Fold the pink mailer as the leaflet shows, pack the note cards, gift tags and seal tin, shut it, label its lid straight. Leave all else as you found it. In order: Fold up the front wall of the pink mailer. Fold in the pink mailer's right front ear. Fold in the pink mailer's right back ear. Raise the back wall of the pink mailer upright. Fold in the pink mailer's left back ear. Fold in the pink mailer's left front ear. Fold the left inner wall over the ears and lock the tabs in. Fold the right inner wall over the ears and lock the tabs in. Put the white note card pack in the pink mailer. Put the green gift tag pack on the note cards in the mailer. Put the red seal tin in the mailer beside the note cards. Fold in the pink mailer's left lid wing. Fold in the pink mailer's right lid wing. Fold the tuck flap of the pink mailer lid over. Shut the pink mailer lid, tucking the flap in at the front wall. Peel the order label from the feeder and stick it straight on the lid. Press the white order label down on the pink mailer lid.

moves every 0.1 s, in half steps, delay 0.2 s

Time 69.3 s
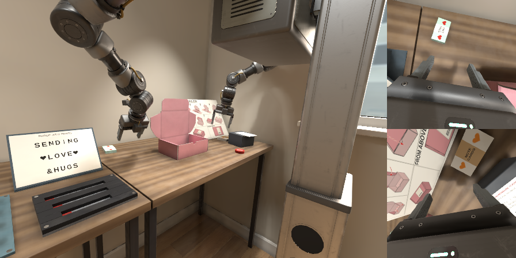C511 R549549545486598514598516485099e609446530 L427554454459578547576500565080e427458377

R552546564484558489500 L398516556509506507500
R531582537492534491500 L406524553507506507500
R515592514 L435540538505506505500
R505576503 L469548520
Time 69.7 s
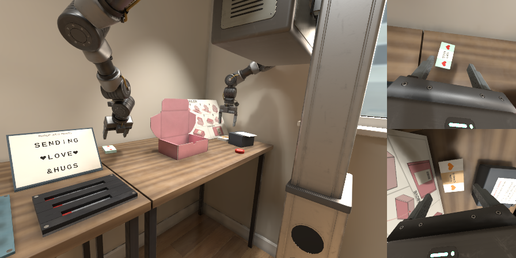C511 R562551561498600501577502436099e604448530 L406557465458573554579500562080e430461381

R502544500502500500500 L493538505
hold
hold
hold
